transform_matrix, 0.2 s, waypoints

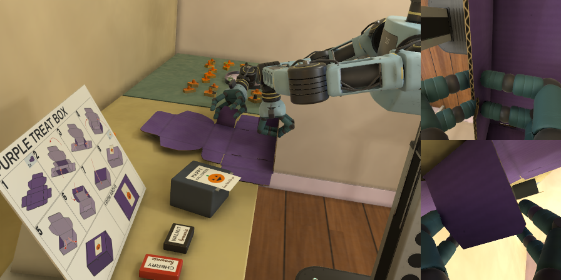R 575 -83 923, 22 90 -38, -89 35 29, 65, tips 19 -42 131, 19 39 131, -19 39 131, -19 -39 131. L 391 -4 883, -22 0 -98, 98 2 -22, 0, tips 19 -3 105, 19 -17 107, -19 -17 107, -19 -3 103. Base. Camera 409 1276 1406, 14 -91 -40, -98 -19 8
right matrix: -0.397 -0.890 0.224 0.575 -0.274 0.348 0.897 -0.083 -0.876 0.294 -0.382 0.923; gripper: 0.065; thumb: 0.019 -0.042 0.131; index: 0.019 0.039 0.131; middle: -0.019 0.039 0.131; ring: -0.019 -0.039 0.131
left matrix: -0.016 0.975 -0.220 0.391 1.000 0.016 -0.002 -0.004 0.002 -0.220 -0.976 0.883; gripper: 0.000; thumb: 0.019 -0.003 0.105; index: 0.019 -0.017 0.107; middle: -0.019 -0.017 0.107; ring: -0.019 -0.003 0.103
base: 0.000 0.000 0.000

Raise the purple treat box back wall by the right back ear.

right matrix: -0.326 -0.903 0.281 0.551 -0.086 0.324 0.942 -0.087 -0.942 0.283 -0.183 0.948; gripper: 0.063; thumb: 0.019 -0.039 0.131; index: 0.019 0.040 0.131; middle: -0.019 0.040 0.131
left matrix: -0.021 0.975 -0.221 0.391 1.000 0.021 0.000 -0.004 0.004 -0.221 -0.975 0.881; thumb: 0.019 -0.006 0.104; index: 0.019 -0.002 0.091; middle: -0.019 -0.001 0.091; ring: -0.019 -0.010 0.101
